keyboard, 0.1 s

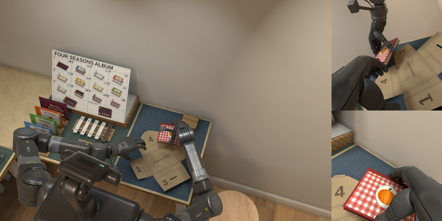R 59 1386 812, -27 96 6, 16 -2 99, 96, tips 16 -11 124, 20 108 123, 4 108 125, -12 108 121, -28 106 101. L -117 1381 701, 30 93 19, -80 36 -48, 73, tips 15 -4 124, 21 -92 125, 4 -92 125, -12 -92 122, -28 -93 108. Camera 1473, 1 82 57, 100 -2 0

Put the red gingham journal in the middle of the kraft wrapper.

R> a8 f2 s14 q5 x8 L> a3 r1 s6 z2
